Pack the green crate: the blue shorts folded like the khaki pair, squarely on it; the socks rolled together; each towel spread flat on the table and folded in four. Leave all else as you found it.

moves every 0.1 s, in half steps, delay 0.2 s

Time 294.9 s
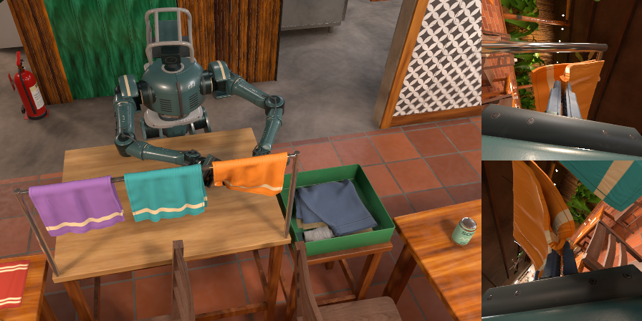C544 R495789521561476425455568442006e391807589 L536785529513457411476411539005e545803651

hold
hold
hold
hold
hold
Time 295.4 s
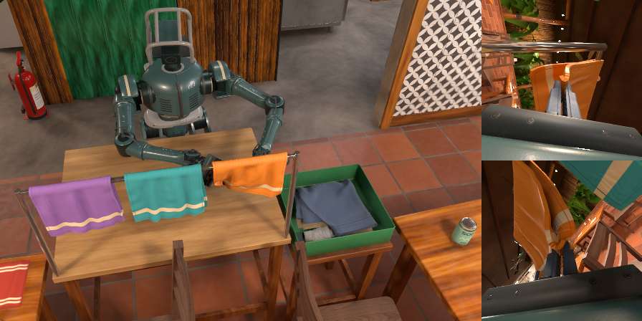C544 R495789521561476425455568442006e391807589 L536786529513457411476411539005e545803651

hold
hold
R500500500500500500507
hold
hold
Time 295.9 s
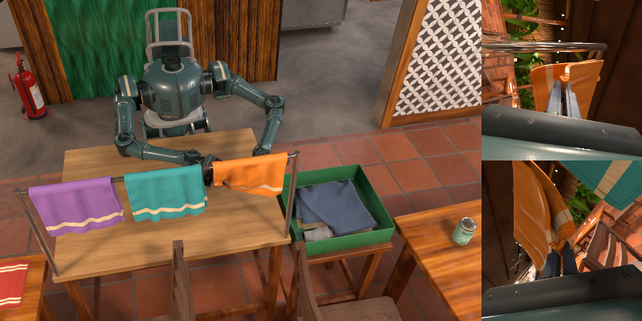C544 R495789521561476425455568442006e391807589 L536786529513457411476411539005e545803651

hold
hold
hold
hold
hold
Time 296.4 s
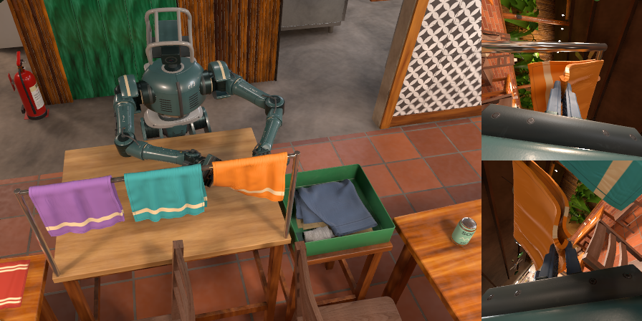C544 R495789521561476425455568442013e391807589 L536786529513457411476411539005e545803651

hold
hold
hold
hold
hold
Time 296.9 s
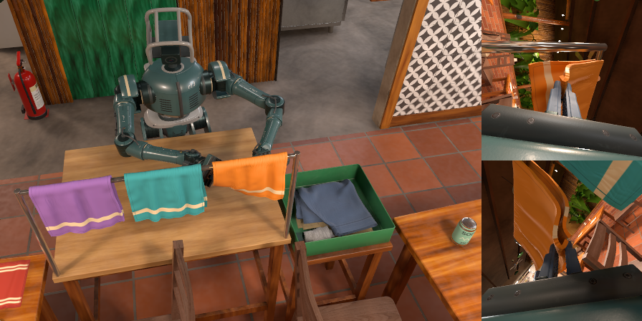C544 R495789521561476425455568442013e391807589 L536786529513457411476411539005e545803651

hold
hold
hold
hold
hold
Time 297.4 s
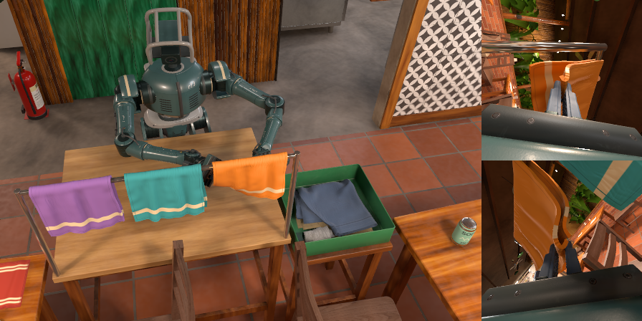C544 R495789521561476425455568442013e391807589 L536786529513457411476411539005e545803651

hold
hold
hold
hold
hold
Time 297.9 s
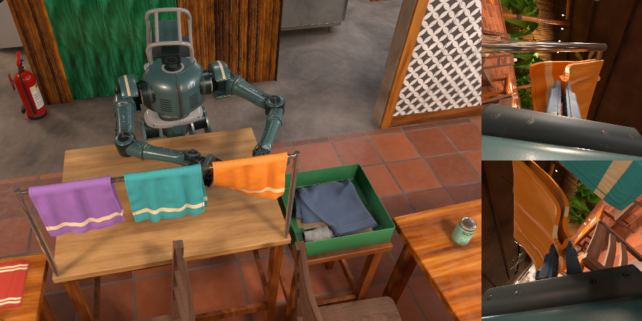C544 R495789521561476425455568442013e391807589 L536786529513457411476411539005e545803651

hold
hold
hold
hold
hold
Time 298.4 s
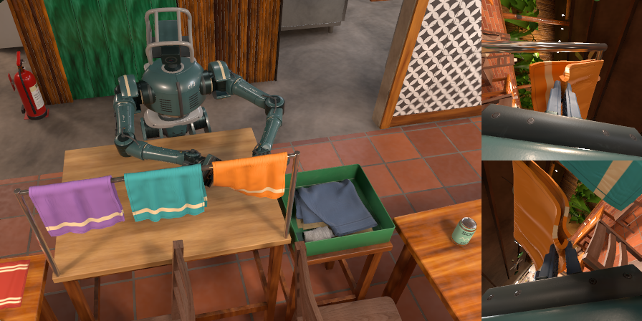C544 R495789521561476425455568442013e391807589 L536786529513457411476411539005e545803651

hold
hold
hold
hold
hold
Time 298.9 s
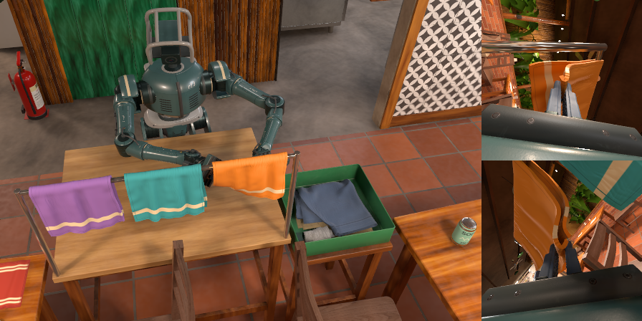C544 R495789521561476425455568442013e391807589 L536786529513457411476411539005e545803651

hold
hold
hold
hold
hold
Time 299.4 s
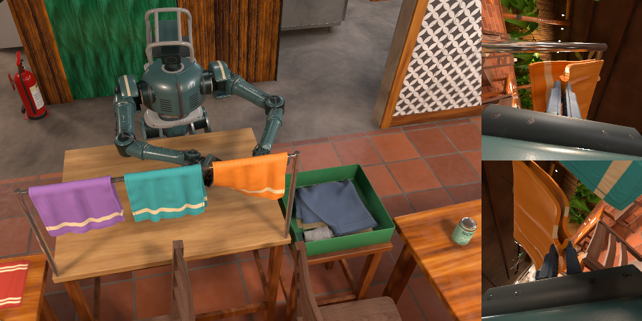C544 R495789521561476425455568442013e391807589 L536786529513457411476411539005e545803651

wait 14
R499490508504500502500 L499492508506500501500
R495482518508500501500 L497482519508498501500
R494474526511500502500 L495474528510498500500
R493480525512500504500 L496476525510498500500
R494480523512500504500 L497478524511498502500
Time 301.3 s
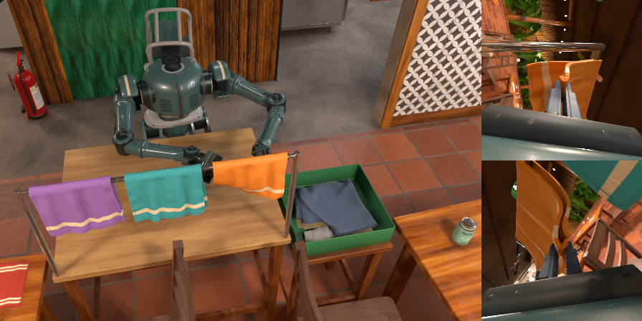C544 R494786524562480424455570445013e389803589 L535782533514461409476409535005e548800655

R494480523512500504500 L496478525509498503500
R496478525511500502500 L496476525508498501500e513464525
R496480522511500502500 L496478522508498501500e509466520
R498488514 L498486514
L499496506503500500500
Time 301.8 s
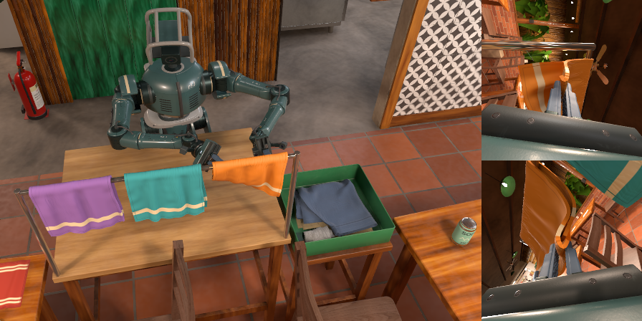C544 R493780530562490422453574453013e386795588 L534777539516469406477407527005e551792661

hold
hold
hold
hold
hold
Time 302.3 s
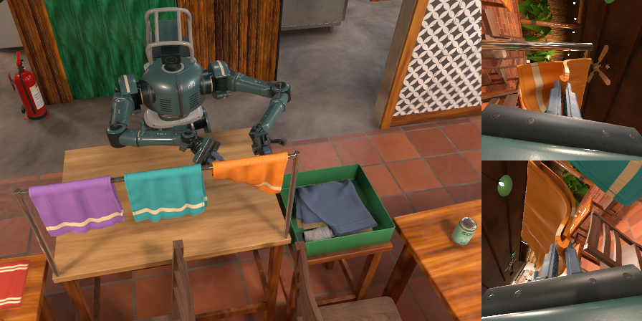C544 R493780531562491422452575453013e385794588 L534776540516470406477406526005e552791661

hold
hold
hold
hold
hold
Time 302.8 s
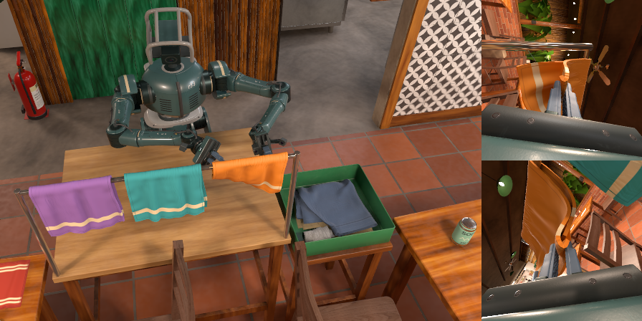C544 R493780531562491422453575453013e385794588 L534776540516470406477406526005e552791661

hold
hold
hold
R497490509503500500500 L499492508506498501500
R494478519 L495480518508498501500
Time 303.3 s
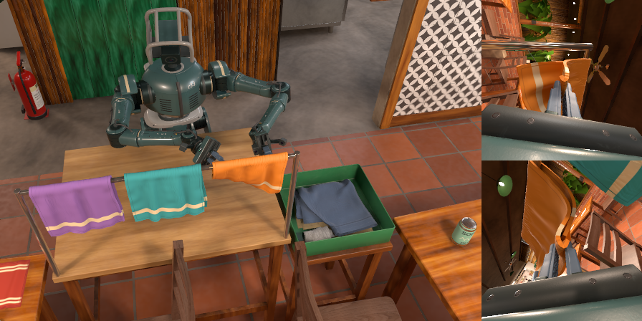C544 R493780531562491422453575453013e385794588 L534776540516470406477406526005e552791661

R490460531506500501500 L493466529511498502500
R492454537508500501500 L492460535514498502500
R491446540508500501500e491448509 L492454537515496504500
R492446537508500501500 L492452537515496504500
R491444536511500502500 L494450533517496503500e496442532
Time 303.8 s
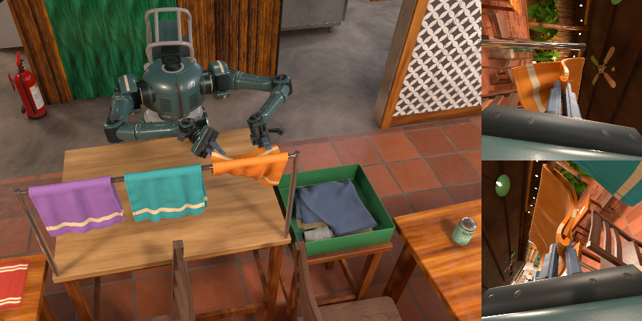C544 R491770539562496422452576457013e383786589 L532768547518479404479404517005e553782668

R491444533511500502500 L496448532517496503500e493440532
R493440532511500502500 L495444531515498504500e489442530
R495442528511500502500 L493446529515498504500
R496452522509500503500 L495454521514498502500
R496466515507500503500 L496466515511498502500
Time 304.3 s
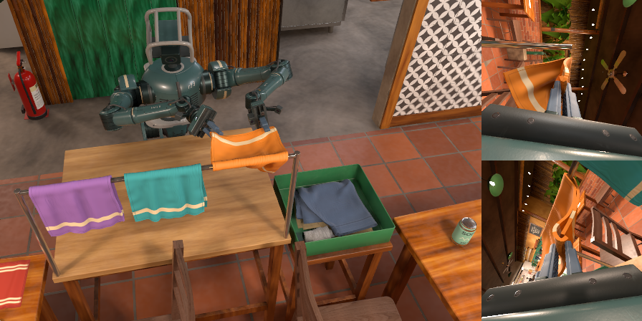C544 R489755547562504422450579465013e382773593 L530754555521492403481402504005e551768676

R499482508 L499482506
L500494503
L500500500
hold
hold
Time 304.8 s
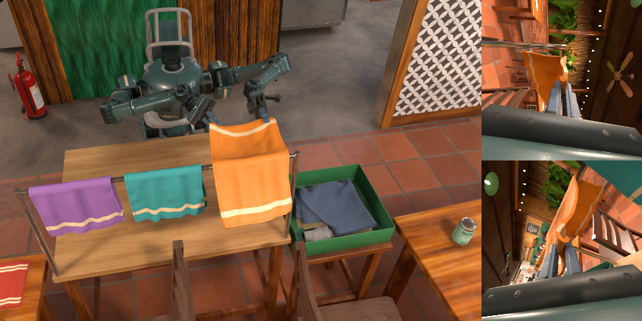C544 R488750549562507422449580467013e383770594 L530749558522497402482402499005e550764677

hold
hold
hold
hold
hold
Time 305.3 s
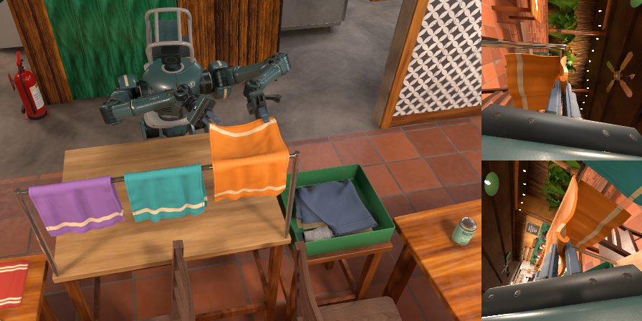C544 R488750549562507422449580467013e383770594 L530749557522497402482402499005e550764677

hold
hold
hold
hold
hold
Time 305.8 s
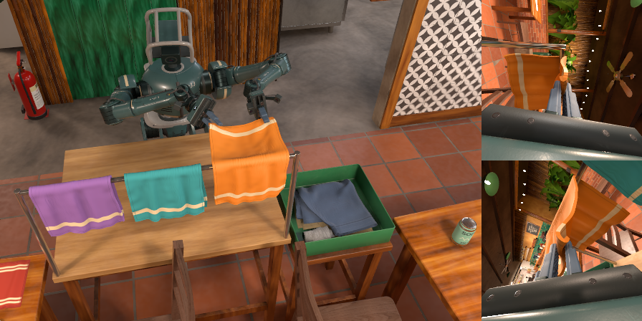C544 R488750549562507422449580467013e383770594 L530749557522497402482402499005e550764677

hold
hold
hold
hold
hold
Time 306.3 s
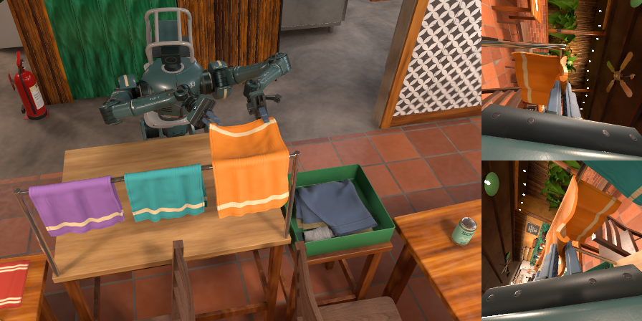C544 R488750549562507422449580467013e383770594 L530749557522497402482402499005e550764677

hold
hold
hold
hold
hold
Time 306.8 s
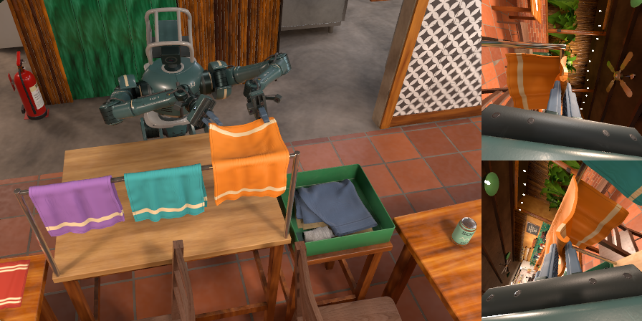C544 R488750549562507422449580467013e383770594 L530749557522497402482402499005e550764677

hold
hold
hold
hold
R500500500500500500493
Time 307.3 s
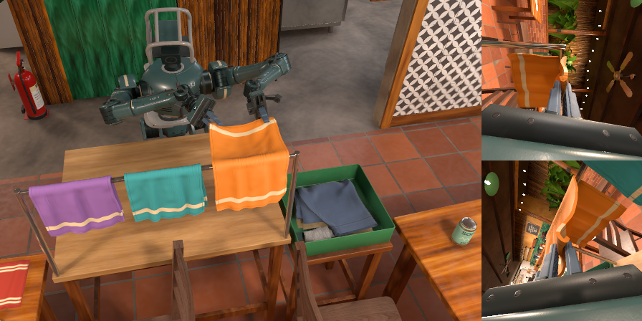C544 R488750549562507422449580467013e383770594 L530749557522497402482402499005e550764677

R500500500500500500493
R500500500500500500495
hold
hold
hold
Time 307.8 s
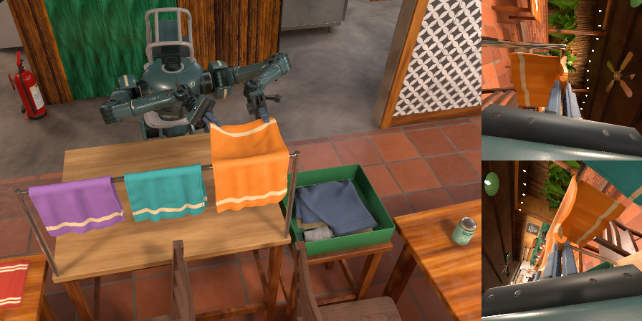C544 R488750549562507422449580467005e383770594 L530749557522497402482402499005e550764677

R500500500500500500490
hold
hold
hold
hold
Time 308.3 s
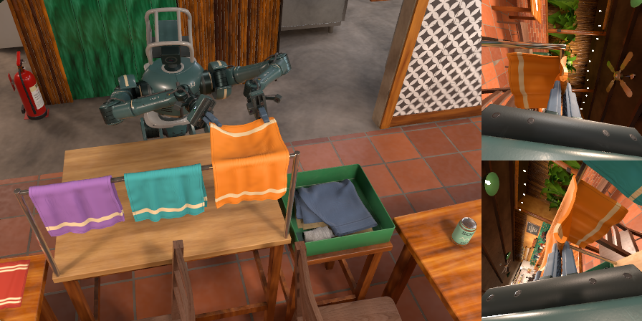C544 R488750549562507422450580467004e383770594 L530749557522497402482402499005e550764677

hold
hold
hold
hold
hold
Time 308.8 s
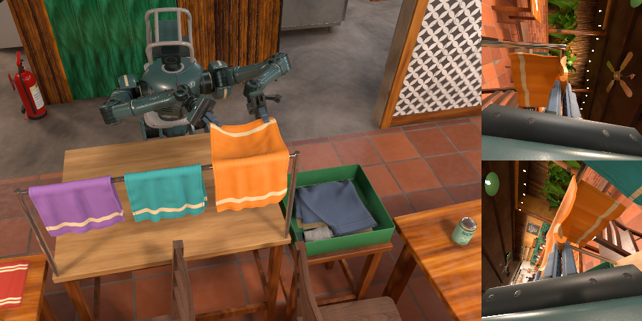C544 R488750549562507422450580467004e383770594 L530749557522497402482402499005e550764677

hold
hold
hold
hold
hold
